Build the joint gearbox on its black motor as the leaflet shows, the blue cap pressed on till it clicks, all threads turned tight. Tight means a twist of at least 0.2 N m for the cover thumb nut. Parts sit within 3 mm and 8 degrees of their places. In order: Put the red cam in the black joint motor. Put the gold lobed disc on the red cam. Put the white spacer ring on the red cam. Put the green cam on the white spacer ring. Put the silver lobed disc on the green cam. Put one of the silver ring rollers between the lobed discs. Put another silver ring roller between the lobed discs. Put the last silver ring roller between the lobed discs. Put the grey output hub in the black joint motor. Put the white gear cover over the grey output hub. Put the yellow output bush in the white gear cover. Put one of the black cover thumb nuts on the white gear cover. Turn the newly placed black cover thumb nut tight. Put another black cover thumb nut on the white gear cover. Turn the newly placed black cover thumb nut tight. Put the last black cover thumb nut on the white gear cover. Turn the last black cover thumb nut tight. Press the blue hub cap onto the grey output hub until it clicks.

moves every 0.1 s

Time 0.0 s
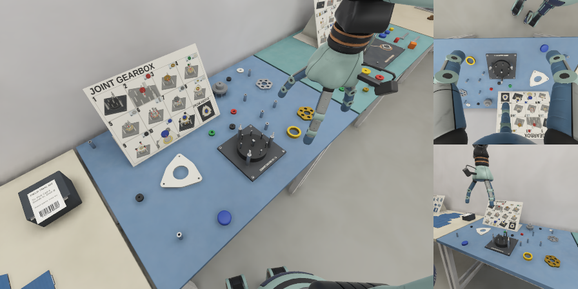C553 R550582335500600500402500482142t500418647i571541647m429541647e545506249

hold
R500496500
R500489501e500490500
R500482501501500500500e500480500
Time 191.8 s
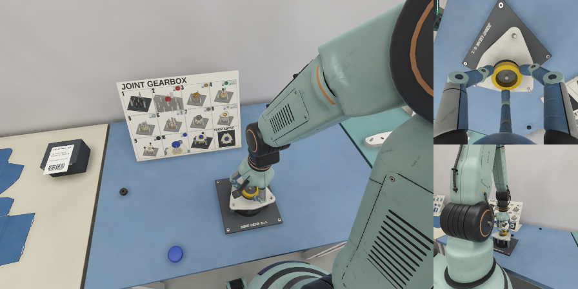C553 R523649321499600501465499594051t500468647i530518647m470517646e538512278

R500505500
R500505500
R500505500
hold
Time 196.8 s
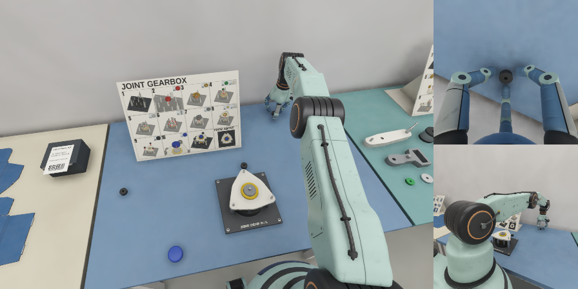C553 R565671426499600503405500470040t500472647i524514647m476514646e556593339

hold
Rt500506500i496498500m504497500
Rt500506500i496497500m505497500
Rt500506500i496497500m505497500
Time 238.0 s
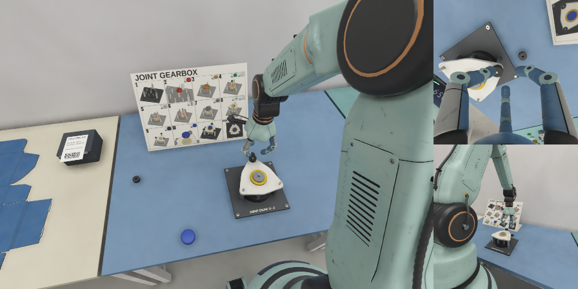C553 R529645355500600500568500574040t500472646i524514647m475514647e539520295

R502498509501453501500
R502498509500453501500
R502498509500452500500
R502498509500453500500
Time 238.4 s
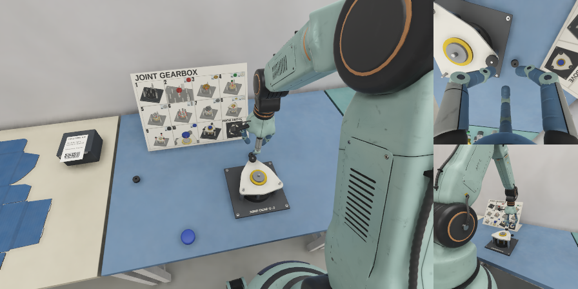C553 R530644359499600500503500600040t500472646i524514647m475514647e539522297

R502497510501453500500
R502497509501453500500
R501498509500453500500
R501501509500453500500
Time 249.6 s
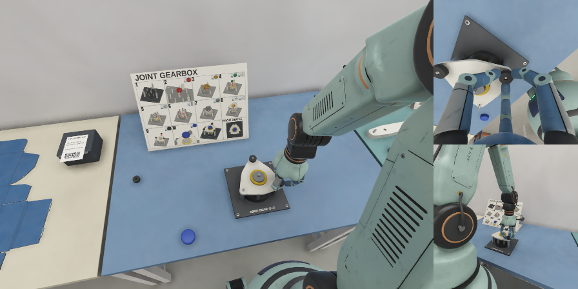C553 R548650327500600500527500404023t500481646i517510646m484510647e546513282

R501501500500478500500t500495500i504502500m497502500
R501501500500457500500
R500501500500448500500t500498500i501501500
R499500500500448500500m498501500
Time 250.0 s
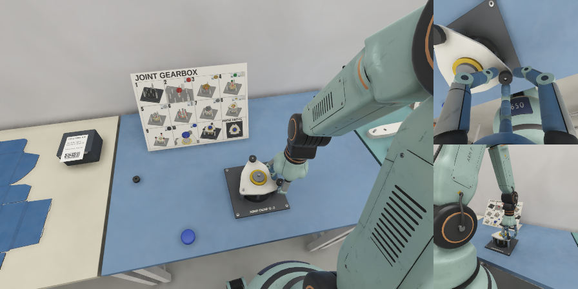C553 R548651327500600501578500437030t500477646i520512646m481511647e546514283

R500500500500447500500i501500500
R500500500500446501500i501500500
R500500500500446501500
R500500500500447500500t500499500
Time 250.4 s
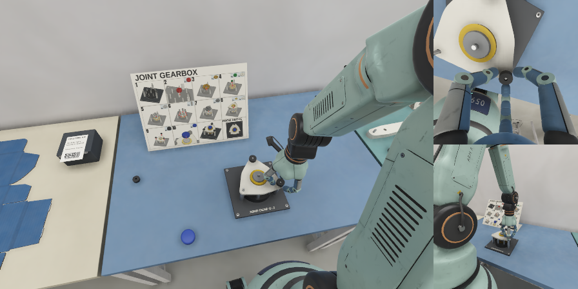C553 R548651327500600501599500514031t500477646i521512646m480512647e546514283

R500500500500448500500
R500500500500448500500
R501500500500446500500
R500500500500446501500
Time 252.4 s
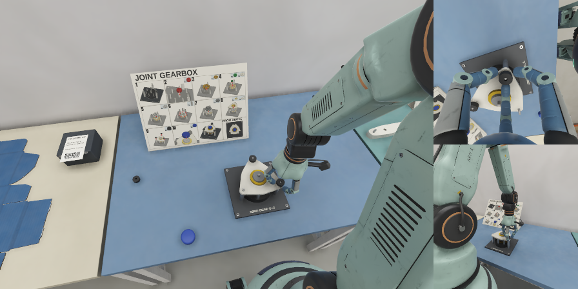C553 R548651327501600500447500415032t500476646i521512646m480512647e546514283

R500500500500469500500
hold
hold
Rt500505500i496498500m505497499
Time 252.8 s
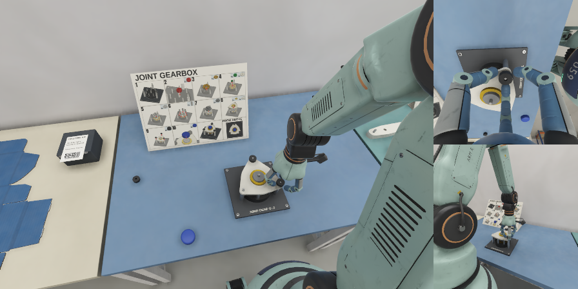C553 R548651327501600500463500407032t500476646i521512646m480512647e546514283

hold
Rt500505500i496498500m505497500
Rt500505500i496498500m500500501
Rt500499500i496498500m499500500
Rt500502499i498499499m503498498
Rt500505498i494497497m509495496
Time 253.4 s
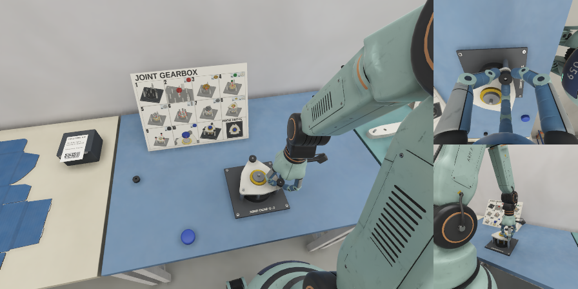C553 R548651327501600500463500407023t500480647i516509647m483510647e546514283

Rt500508497i492496496m511494495
R500500500500503500500
R500500500500522500500i492496496
R500500500500543500500m509494496
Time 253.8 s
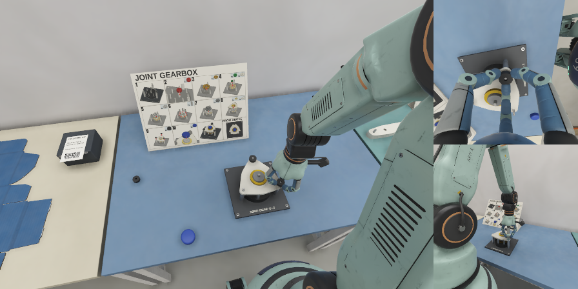C553 R548651327501600500443500418021t500481646i516509646m484510646e546514283

R500500500500552500500t500507497i491495496
R500500500500555500500t500508496i490495495m510493495
R500500500500555500500t500509496i489494494m512492494
R500500500500555500500i488494494
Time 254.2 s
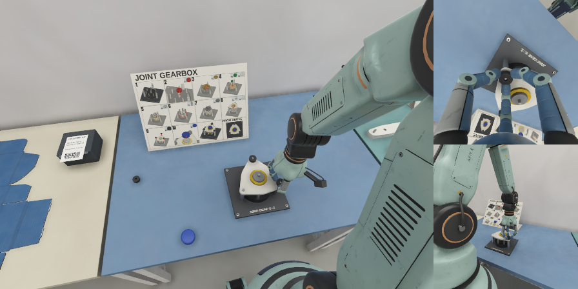C553 R548651327500600500401500486021t500482646i516509646m484510646e546514283

R500500500500554500500t500509496
R500500500500555500500
R500500500500554500500
R500500500500555500500
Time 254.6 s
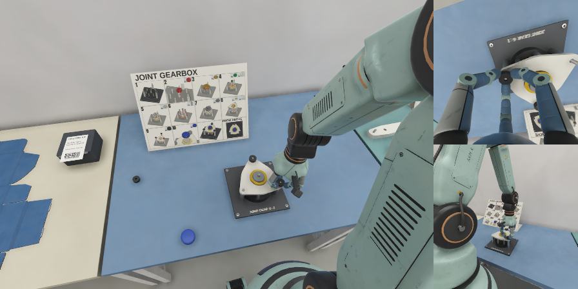C553 R548651327500600500422500563021t500482646i516509646m484509646e546514283

R500500500499554500500
R500500500499555500500
R500500500500555500500
R500500500500554499500
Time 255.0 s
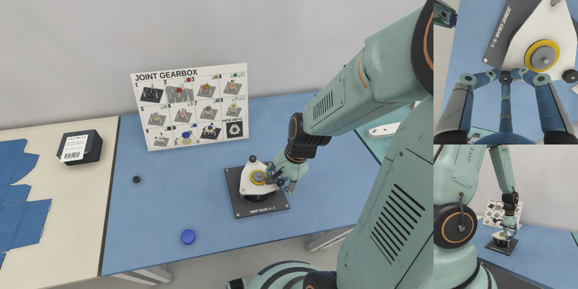C553 R548651327499600500494500600021t500482646i516509646m484509646e546514283

R500500500500555500500
R500500500500554500500
R500500500500554500500
R500500500500555500500
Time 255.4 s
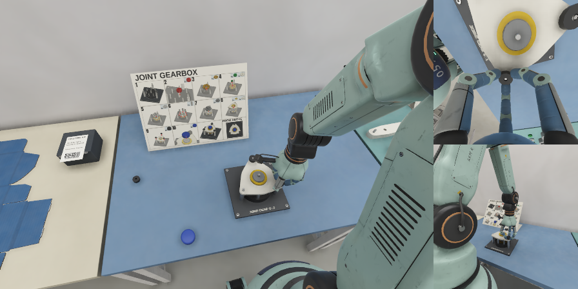C553 R548651327499600500569501573020t500482646i516509646m484509646e546514283

R500500500500555500500
R500500500500554500500
R500500500500555500500m511491494
R500500500500554499500
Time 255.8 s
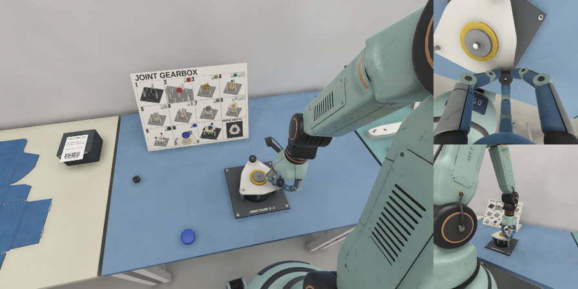C553 R548651327499600501600501498020t500482646i516509646m484509646e546514283

R500500500500555499500
R500500500500554500500
R500500500500554500500
R500500500500555500500
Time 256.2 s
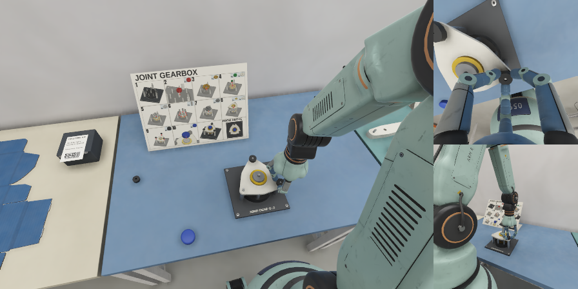C553 R548651327500600501568500427020t500482646i516509646m484509646e546514283

R500500500500555500500
R500500500500552500500
R500500500500531499500
R500500500500512499500
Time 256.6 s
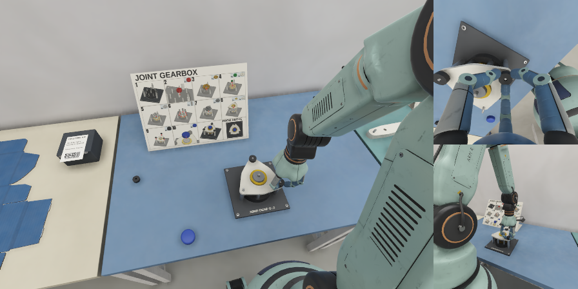C553 R548651327501600501515501401020t500482646i515509646m484509646e546514283

R500500500500502500500t500508497i491495495m510493495
Rt500506497i492496496m508494496
hold
Rt500505498i494497497m506496497
Rt500502499i498499499m502499499
Rt500499500i501500500m499501500
Rt500497500i503501500m498501500
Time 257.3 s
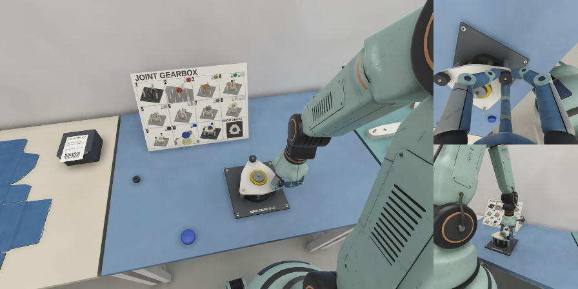C553 R548651327500600501515501401024t500480646i517510646m482510647e546514283

R500500500500496500500t500496500i503502500m497502500
R500500500500478500500
R500499500500460500500i502501500m498501500
R500499500500451500500m499501500
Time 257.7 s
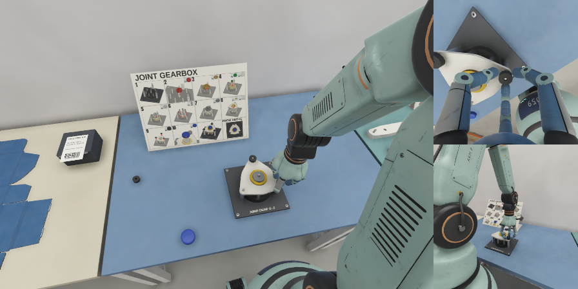C553 R548651327500600501553500415030t500477646i519511646m480511647e546514283

R500499500500448500500i501501500m499501500
R500500500500448501500
R500500500500448501500
R500500500500448500500i501500500
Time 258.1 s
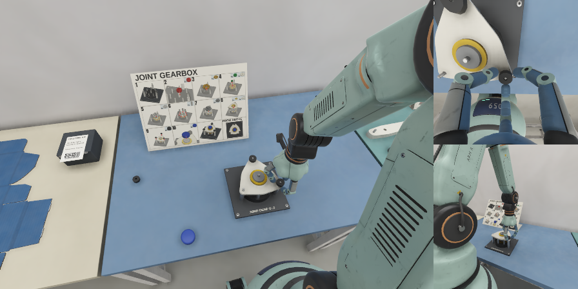C553 R548651327500600501597501477031t500477646i520512646m479512647e546514282

R500500500500449500500
R500500500500449500500
R500500500500449500500
R500500500500447500500
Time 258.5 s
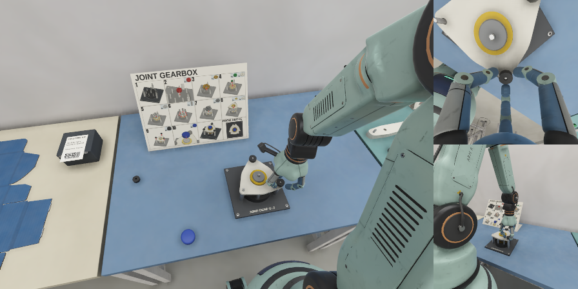C553 R548651327500600500585500552032t500477646i521512646m479512647e546514283

R500500500500448500500
R500500500500449501500
R500500500500449501500
R500500500500450500500
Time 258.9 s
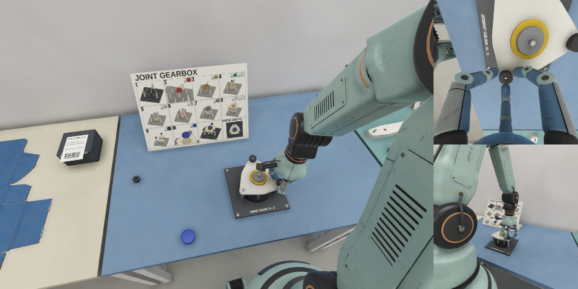C553 R548651327499600500525500597032t500477646i521512646m479512647e546514283

R500500500500449500500
R500500500500448500500
R500500500500448500500
R500500500500449500500
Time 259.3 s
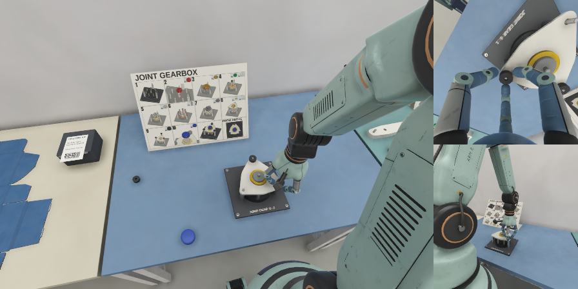C553 R548651327500600500450500586032t500477646i521512646m479512647e546514283

R500500500500449500500
R500500500500448500500
R500500500500448500500
R500500500500448500500
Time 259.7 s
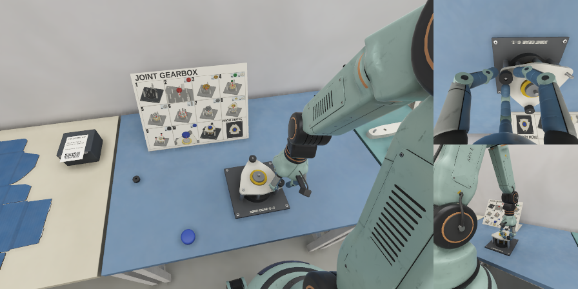C553 R548651327500600499403500526032t500477646i521512646m479512647e546514283

R500500500500449500500
R500500500500449500500
R500500500500449500500
R500500500500448500500
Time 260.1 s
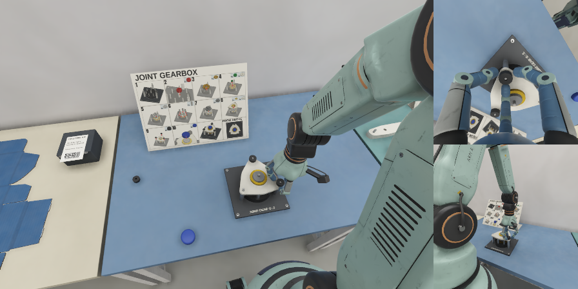C553 R548651327501600500413500450032t500477646i521512646m479512647e546514283

R500500500500448500500
R500500500500449500500
R500500500500452501500t500504500i496498500m505497500
R500500500500471501500
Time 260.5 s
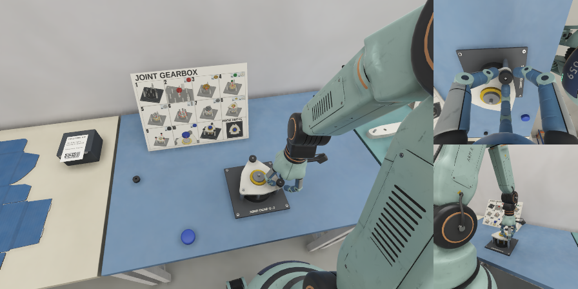C553 R548651327500600500467500406028t500478646i519511646m481511647e546514283

Rt500504500
Rt500504500i496498500m505497499
R500500500500504500500t500502500i496498500m501500499
R500500500500523499500t500501500i499500500m502499499
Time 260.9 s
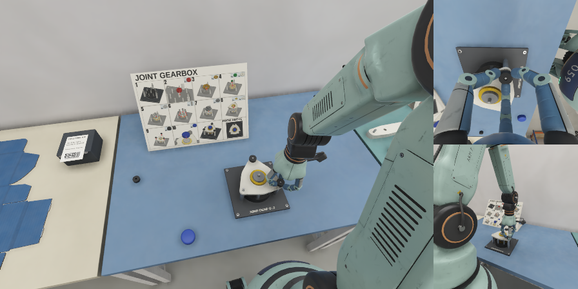C553 R548651327500600500464500407023t500481647i517509647m483510647e546514283

R500500500500544499500t500504498i496498498m506496497
R500501500500553500500t500507496i491496495m511493495
R501501500500554500500t500510495i487494493m513491493
R500500500500554500500i488494494
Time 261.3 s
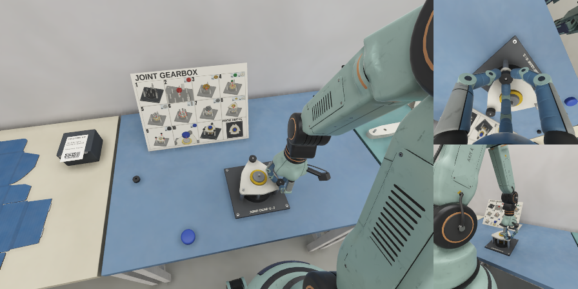C553 R548651327500600500408500460020t500482646i516509646m484510646e546514283

R500500500500555500500
R500500500500554500500
R500500500500554499500
R500500500500554499500
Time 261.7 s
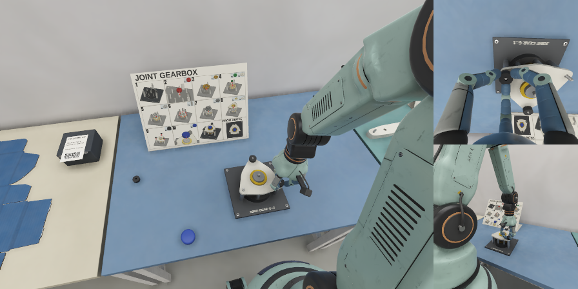C553 R548651327501600500408501540020t500482646i516509646m485509646e546514283

R500500500500553500500
R501500500500555500500
R500500500500555500500
R500500500500555500500
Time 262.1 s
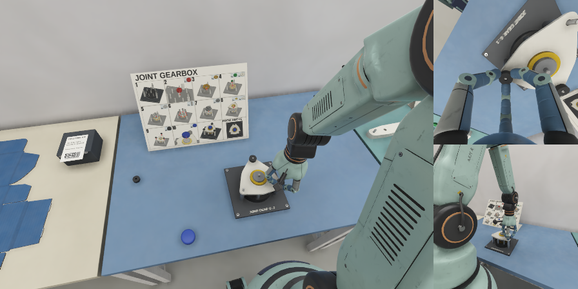C553 R548651327500600500466500594020t500482646i516509646m485509646e546514283

R501500500500555500500
R500500500500555500500
R500500500500555500500
R500500500500555500500
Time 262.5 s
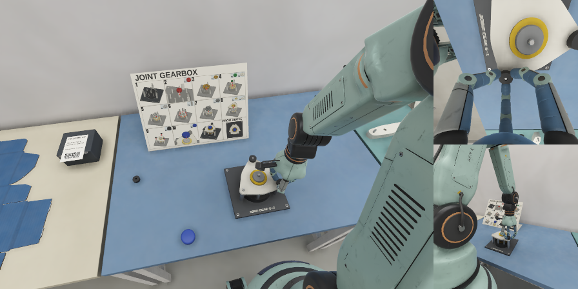C553 R548651327499600500546500589020t500482646i516508646m485509646e546514283

R500500500500555500500
R500500500500555500500
R500500500500554500500
R500500500500555500500i487495494m511491494
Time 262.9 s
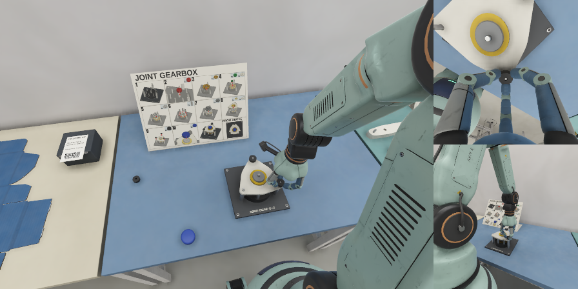C553 R548651327499600500596501527020t500482646i516508646m485509646e546514283

R500500500500554500500
R500500500500555499500
R500500500500555499500
R500500500500554500500
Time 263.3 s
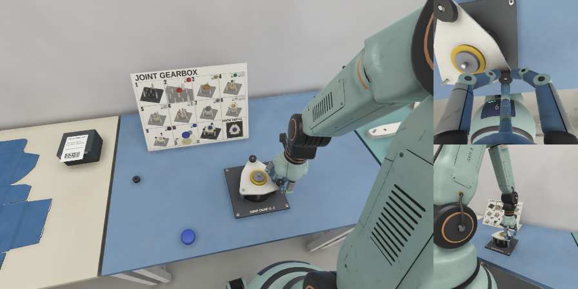C553 R548651327500600501585500447020t500482646i515509646m484509646e546514283

R500500500500554500500
R500500500500554500500
R500500500500551500500
R500500500500533500500
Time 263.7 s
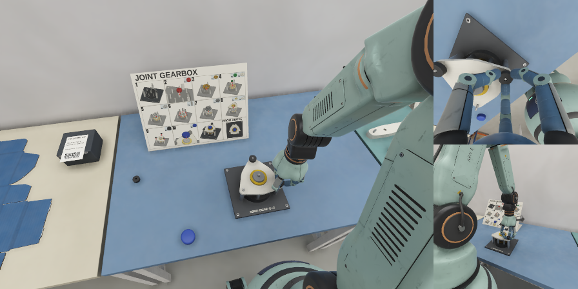C553 R548651327500600501525501403020t500482646i515509646m484509646e546514283

hold
Rt500507497i491495495m510493495
R500500500500500500500t500506498i493496496m508494496
Rt500504498i494497497m506496497
Rt500502499i498499499m502498499
Rt500499500i501501500m499500500
Rt500497500i502502500m497501500
R500500500500496499500t500497500i503502500m497502500
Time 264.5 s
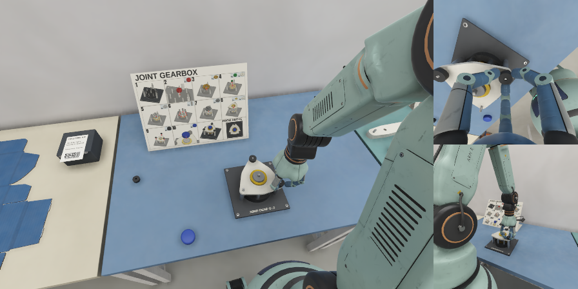C553 R548651327500600501522501403025t500479646i517510646m482510647e546514283

R500500500500477500500
R500500500500457500500m498502500
R500500500500448500500t500499500i501501500
R500500500500447500500i501500501
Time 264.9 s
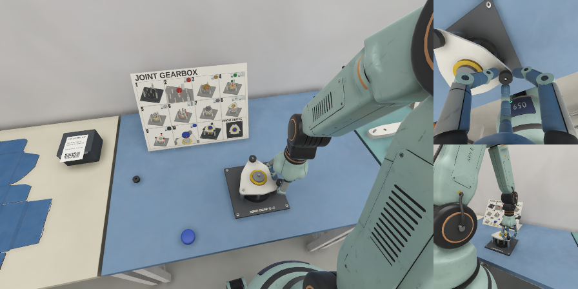C553 R548651327500600501575500434030t500478646i519512646m480511647e546514283

R500500500500445500500t500499501i501500501
R500500500500445500500
R500500500500447501500t500499500
R500500500500445501500
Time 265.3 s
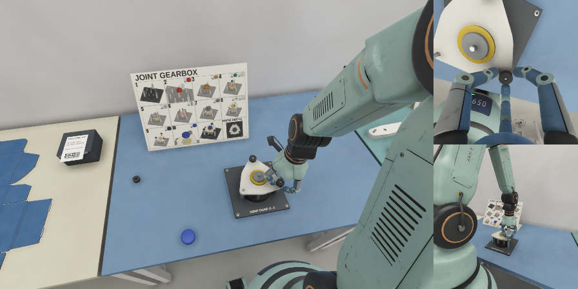C553 R548651327499600501600501510031t500476647i520512647m479512647e546514283

R501500500500445500500
R500500500500445500500
R500500500500445500500
R500500500500446500500
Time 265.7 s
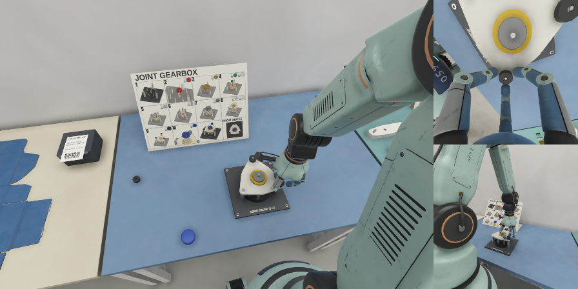C553 R548651327500600500560500580031t500476646i520512647m479512647e546514283

R500500500500446500500
R500500500500445500500
R500500500500445500500
R500500500499446500500
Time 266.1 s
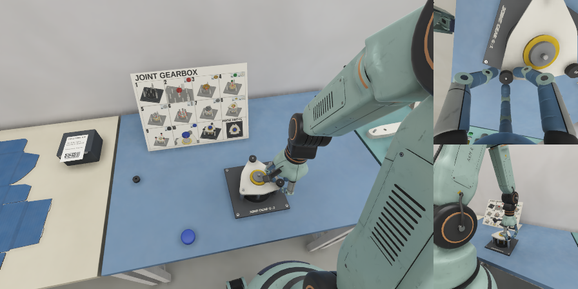C553 R548651327500600500483500599031t500476646i520512647m479512647e546514283

R500500500499445500500
R500500500500445500500
R500500500500445501500
R500500500500446500500
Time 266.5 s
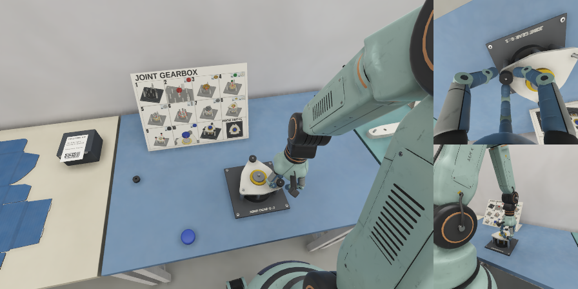C553 R548651327500600499416500554031t500476646i520512647m479512647e546514283

R500500501500445500500
R500500500500445500500
R500500500500446500500
R500500500500447500500
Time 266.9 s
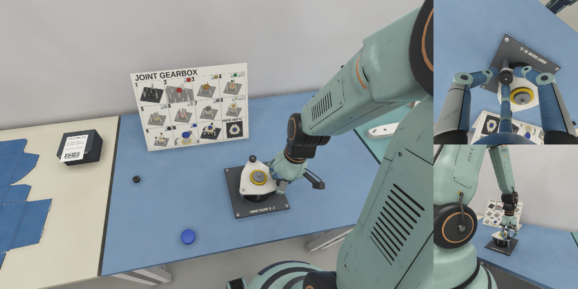C553 R548651327501600500403501475031t500476646i520512647m479512647e546514283

R500500500500446500500
R500500500500446501500
R500500500500445501500
R500500500500449500500t500504500i495497500m505497500
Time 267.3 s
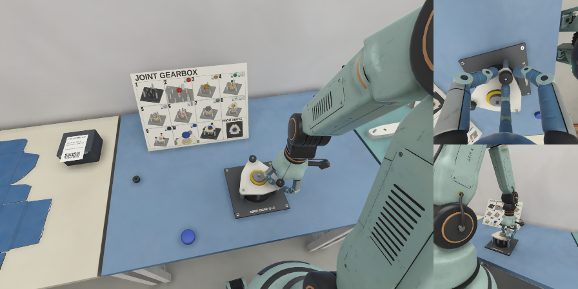C553 R548651327500600500451500413031t500476646i520512647m479512647e546514283

R500500500500470500500
R500500500500488500500t500504500i495497500
Rt500504500i495497499
R500500500500505500500t500504500i499500499m501500499
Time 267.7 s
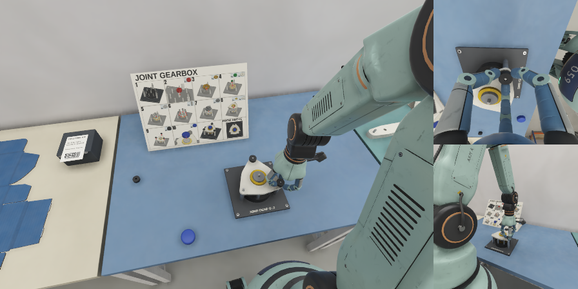C553 R548651327501600500468500405023t500481647i516509647m482510647e546514283

R500500500500524500500t500501499i497498498m504498498
R500500500500544500500t500504498i492496496m509495496
R500500500500553500500t500508496i487493494m513492494
R500500500500554499500t500509496i485493493m513491493
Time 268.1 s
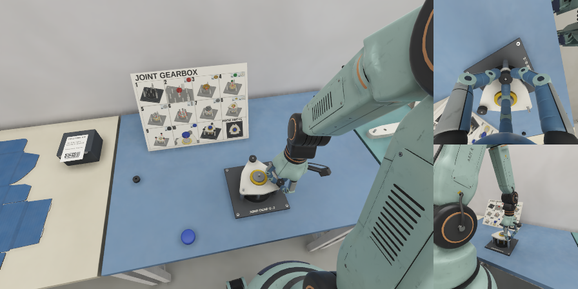C553 R548651327500600500418500443021t500482646i516508647m484510647e546514283

R500500500500555499500
R500500500500554500500
R501500500500554500500
R501500500500555500500
